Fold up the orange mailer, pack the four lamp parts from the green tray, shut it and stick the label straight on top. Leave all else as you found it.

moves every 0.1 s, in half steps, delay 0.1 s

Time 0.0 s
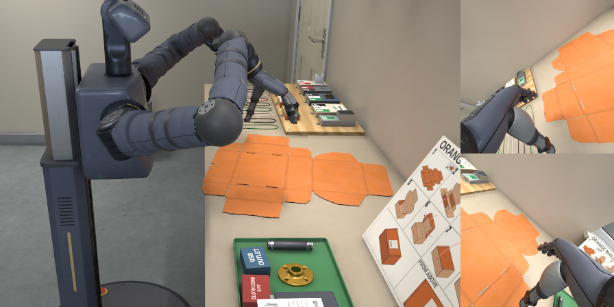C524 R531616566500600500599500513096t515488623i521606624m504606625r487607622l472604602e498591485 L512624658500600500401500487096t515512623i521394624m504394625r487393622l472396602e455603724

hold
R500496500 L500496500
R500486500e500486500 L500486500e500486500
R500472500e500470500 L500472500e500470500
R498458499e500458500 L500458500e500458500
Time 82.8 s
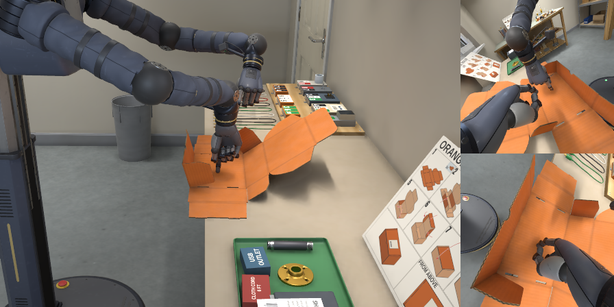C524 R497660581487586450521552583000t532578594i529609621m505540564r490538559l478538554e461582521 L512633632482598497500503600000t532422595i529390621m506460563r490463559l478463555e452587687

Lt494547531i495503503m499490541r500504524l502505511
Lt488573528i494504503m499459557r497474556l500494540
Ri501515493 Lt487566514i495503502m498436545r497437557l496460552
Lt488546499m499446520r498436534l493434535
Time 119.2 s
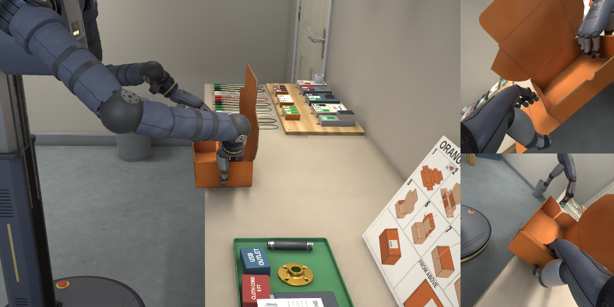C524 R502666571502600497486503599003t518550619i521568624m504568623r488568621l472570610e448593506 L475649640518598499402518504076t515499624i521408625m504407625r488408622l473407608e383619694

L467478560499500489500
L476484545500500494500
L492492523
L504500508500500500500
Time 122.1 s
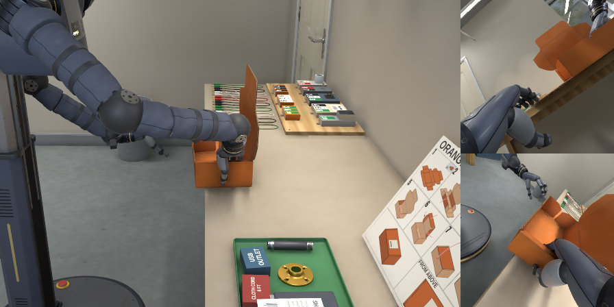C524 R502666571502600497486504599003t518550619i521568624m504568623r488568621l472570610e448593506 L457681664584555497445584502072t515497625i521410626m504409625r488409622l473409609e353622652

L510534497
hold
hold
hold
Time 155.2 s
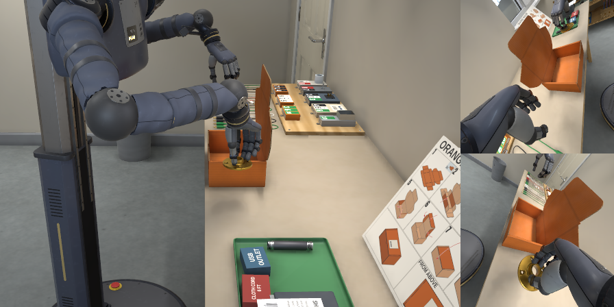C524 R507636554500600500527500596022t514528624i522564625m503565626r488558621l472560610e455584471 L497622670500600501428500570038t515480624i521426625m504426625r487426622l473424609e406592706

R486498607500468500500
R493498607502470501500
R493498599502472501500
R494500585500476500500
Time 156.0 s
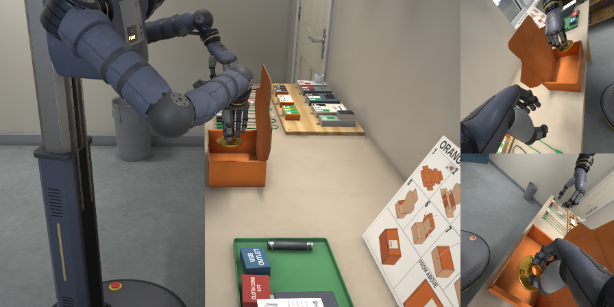C524 R504638589500600500492500600022t515528624i521564625m504565625r488558621l472560610e474591494 L497622670500600501428500570038t515480624i521426625m504426625r487426622l473424609e406592706

R499566502
R500570500
R498570499
R500564500
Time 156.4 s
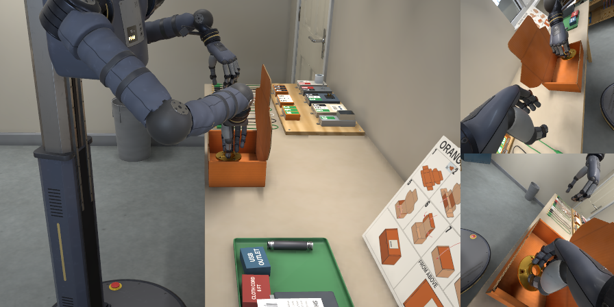C524 R504654590499600500491500600022t516528624i521564625m504565625r488558621l472560610e471598498 L497622670500600501428500570038t515480624i521426625m504426625r487426622l473424609e406592706

R500552500t501521493
R500536500
R498522499
R499514497
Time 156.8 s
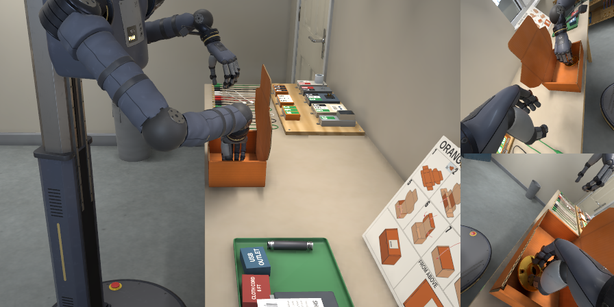C524 R504665590499600500491500600022t516528624i521564625m504565625r488558621l472560610e469601500 L497622670500600501428500570038t515480624i521426625m504426625r487426622l473424609e406592706

R500506500
R500502500t500521494
hold
hold
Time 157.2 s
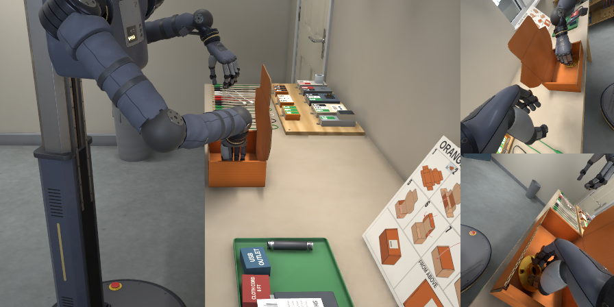C524 R504666590500600501491499600022t515528624i521564625m504565625r488558621l472560610e469601500 L496622670500600501428500570038t515480624i521426625m504426625r487426622l473424609e406592706

R501504498t500511497i500494498m500495498
Rt501500500i500501500m500499500
R499504497t501499500i500502500m500501500r500502500l500502500
Rt501497500i500503500m500503500r500503500l500503500
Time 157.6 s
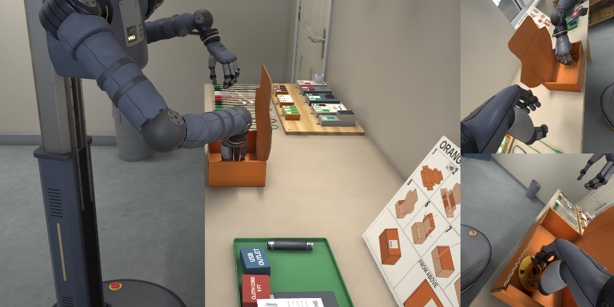C524 R504666590500600500491500600024t515526624i521565625m503565626r488558621l472560610e469601500 L496622670500600501428500570038t515480624i521426625m504426625r487426622l473424609e406592706

Rt500497500i500503500m500504500r500505500l500505500
Rt500495500i500505500m500506500r500510500l500509500
Rm501505500r500511500l501509500
Rt500496500i500504500m501504500l500508500
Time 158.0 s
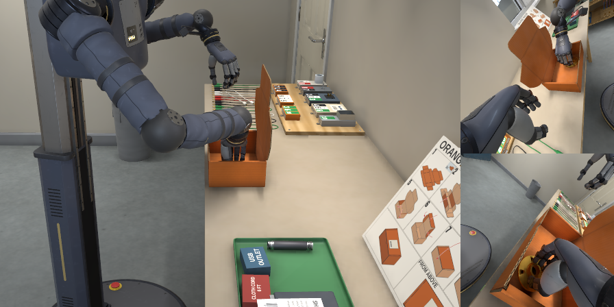C524 R504666590500600500491500600031t515524624i521569625m503570625r488566621l472568610e469601500 L496622670500600501428500570038t515480624i521426625m504426625r487426622l473424609e406592706

Ri500503500m501503500
Rm500501500
hold
Rt500503500i500499500
Rt500508499i500496500m500498500
Rt501514498i500493499m500497499
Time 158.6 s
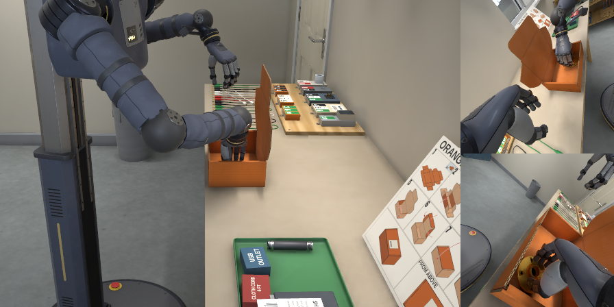C524 R504666590500600501491499600036t515522624i521572625m504573625r488572621l472574610e469601500 L496622670500600501428500570038t515480624i521426625m504426625r487426622l473424609e406592706

R501490498t501514497m500497499r500496500l500495500
R500468500t501509498m500497499r500494500l500494500
R500440500t499499500i500499500m500498500r500494500l500494499
R500418500t499488502i500505501m500502501r500504500l500504499
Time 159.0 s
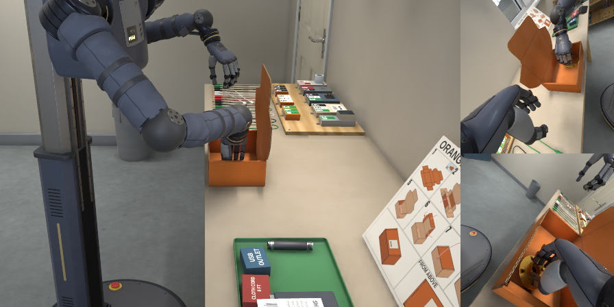C524 R504663590500600500491500600019t516534622i521566624m504570624r488568621l472570610e469600499 L497622670500600501428500570038t515480624i521426625m504426625r487426622l473424609e406592706

R500410500e523460483
R500416500
R500440500
R500468500
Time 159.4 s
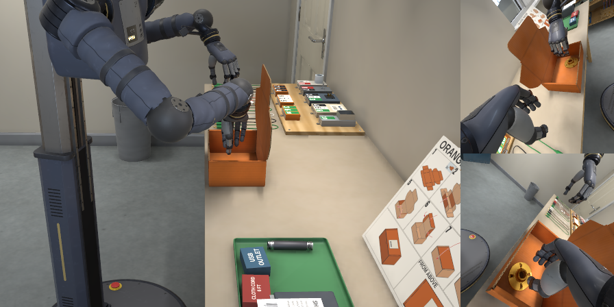C524 R504643590500600500491500600034t515523624i521571625m504572625r488572621l472574609e474592495 L497622670500600501428500570038t515480624i521426625m504426625r487426622l473424609e406592706

R500488500
hold
hold
hold
hold
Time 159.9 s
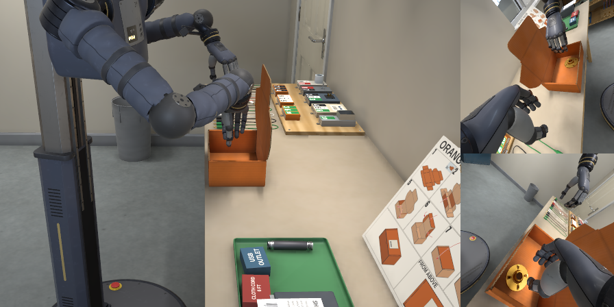C524 R504641590500600500491500600034t515522624i521571625m504572625r488572621l472574609e474591495 L497622670500600501428500570038t515480624i521426625m504426625r487426622l473424609e406592706

hold
R498502499
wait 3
R501494466t500502500i500499500m500499500r500496500l500496500
R503490431500502500500t501514497i500493498m500496499
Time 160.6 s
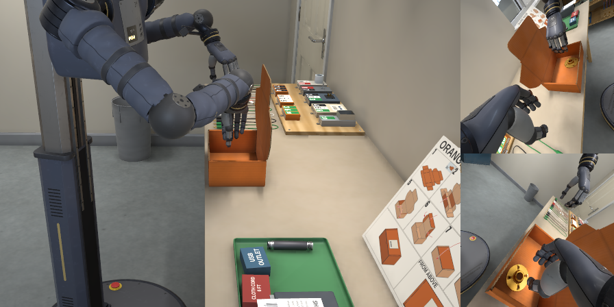C524 R503641590500600500491499600034t515522624i521571625m504572625r488572621l472574609e473591493 L497622670500600501428500570038t515480624i521426625m504426625r487426622l473424609e406592706

R503488404t500503500i500498500m500499500
R505488394500502500500t501514497i500492499m500496499
R510488391t499495502i500501501m500499501
R516490393499502502500t500505499i500497499m500497499
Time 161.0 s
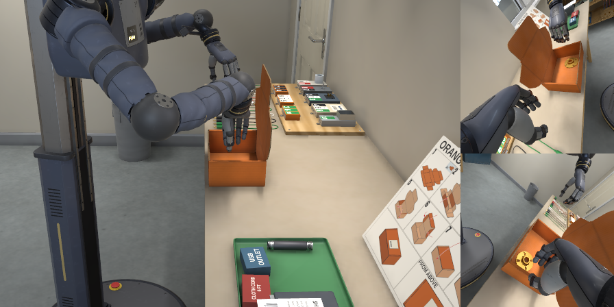C524 R505638569500600501493499600018t516533622i521565625m504568625r488568621l472570609e463586478 L497622670500600501428500570038t515480624i521426625m504426625r487426622l473424609e406592706

R527492397t499492502i500503501m500500501
R536494400498502499500
R546498402e483476475
R550500403500502500500i500501500e493476483
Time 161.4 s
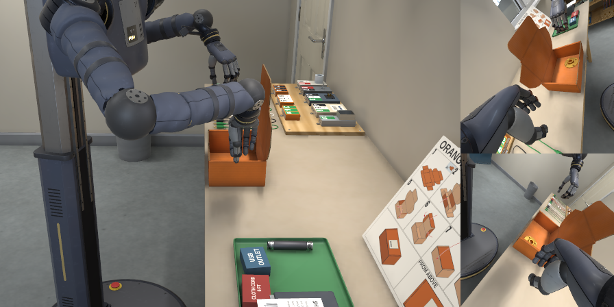C524 R510636549500600500494500600025t515528624i521567625m504568625r488568621l472570609e457583471 L497622670500600501428500570038t515480624i521426625m504426625r487426622l473424609e406592706

R554500404e499484491
R553500406500502500500
R553500406497502501500
R553500406498502499500
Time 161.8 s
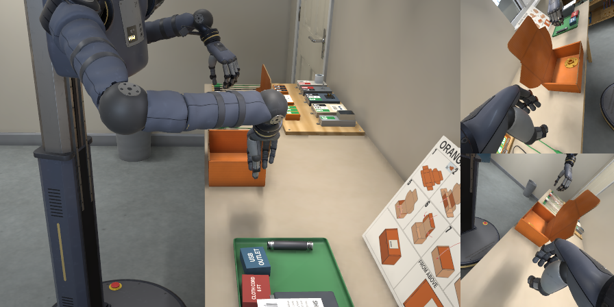C524 R521637528500600501495499600027t515526624i521568625m504568626r488568621l472570609e456579469 L497622670500600501428500570038t515480624i521426625m504426625r487426622l473424609e406592706

R553500406498502499500
R553500408
R546504421500502500500
R537510435
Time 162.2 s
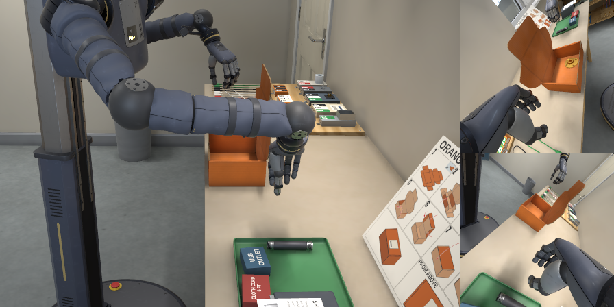C524 R533637508500600500497500600027t515526624i521568625m504568626r488568621l472570609e461577472 L497622670500600501428500570038t515480624i521426625m504426625r487426622l473424609e406592706

R527522452498502499500
R517536468
R508556482498502499500
R503568491
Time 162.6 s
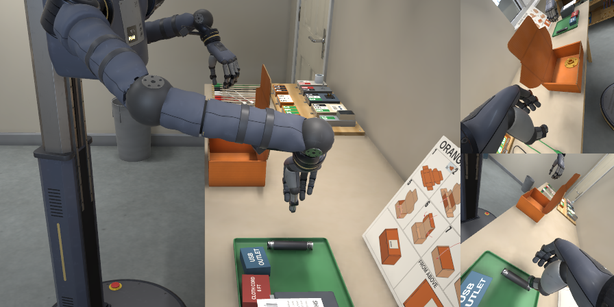C524 R539643496500600501498499600027t515526624i521568625m504568626r488568621l472570609e468579478 L497622670500600501428500570038t515480624i521426625m504426625r487426622l473424609e406592706

R503562499
R502546501498502499500
R500522500
R498506499
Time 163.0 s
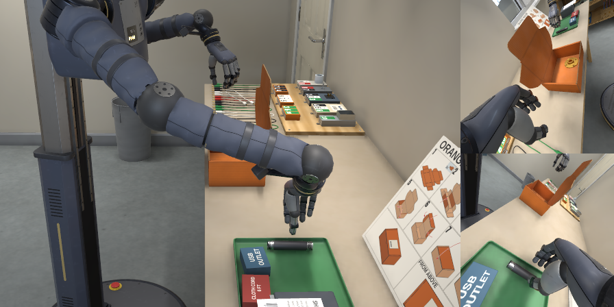C524 R540655495500600500500500600027t515526624i521568625m504568626r488568621l472570609e471583483 L497622670500600501428500570038t515480624i521426625m504426625r487426622l473424609e406592706

R500500500500500500500
R500500500
hold
hold
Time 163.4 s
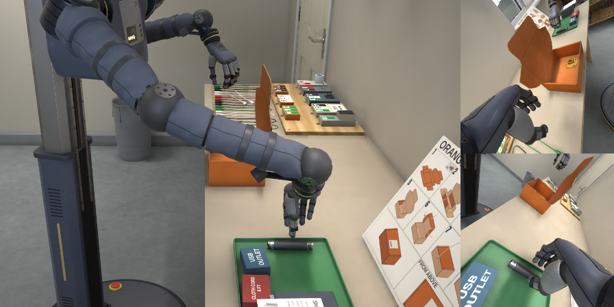C524 R540655495500600500500500600027t515526624i521568625m504568626r488568621l472570609e471583483 L496622670500600501428500570038t515480624i521426625m504426625r487426622l473424609e406592706

hold
hold
L498500499
hold
hold
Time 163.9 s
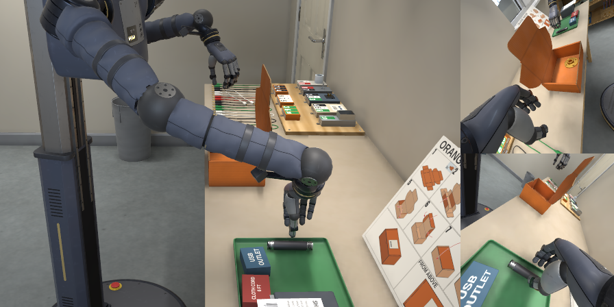C524 R540655495500600500500500600027t515526624i521568625m504568626r488568621l472570609e471583483 L496622670500600501428500570038t515480624i521426625m504426625r487426622l473424609e406592706

hold
R492520499e498502499
R485540499
R490546499
R496540499
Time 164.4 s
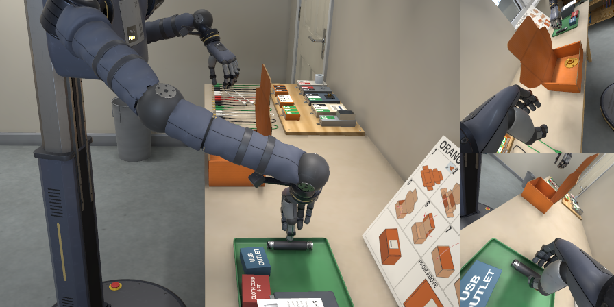C524 R538659495500600500500500600027t515526624i521568625m504568626r488568621l472570609e471584484 L496622670500600501428500570038t515480624i521426625m504426625r487426622l473424609e406592706

R500532500
R500524500
R500514500
hold
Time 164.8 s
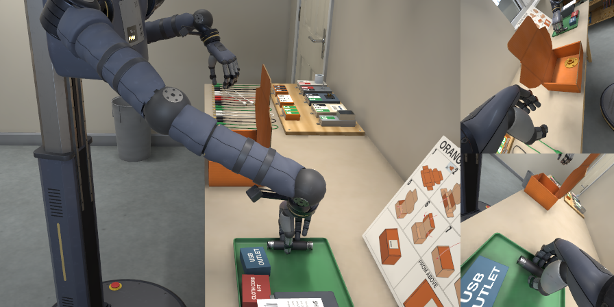C524 R538666495500600500500500600026t515526624i521568625m504566625r488568621l472570609e473586489 L496622670500600501428500570038t515480624i521426625m504426625r487426622l473424609e406592706

Rm500504501
hold
Rm499505501
Rm499506502
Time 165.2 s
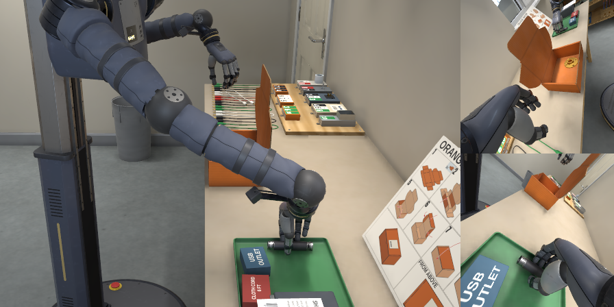C524 R538666495500600501500499600026t515526624i521568625m504565624r488568621l472570609e474587489 L496622670500600501428500570038t515480624i521426625m504426625r487426622l473424609e406592706

Rt500506500i500495500m500498501r500496500l500495500
hold
Rt500506500i500495500m500497501r500496500l500495500
Rt500501500i500495500m500502501r500496500l500495500
Ri500495500r500496500
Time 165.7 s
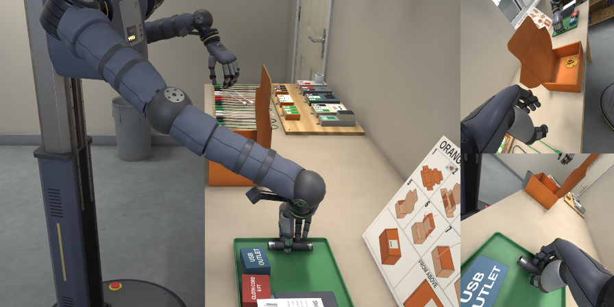C524 R538666495500600501500499600018t515530625i521563626m504562625r488564621l472565609e474587489 L496622670500600501428500570038t515480624i521426625m504426625r487426622l473424609e406592706

Rt501506498i500498499m499500500r500494500l501496500
Rt502516496i500495498m500498500
Rt502523492i499492496m500496498r500498499
Rt502523492i499490496m501495498r500497499
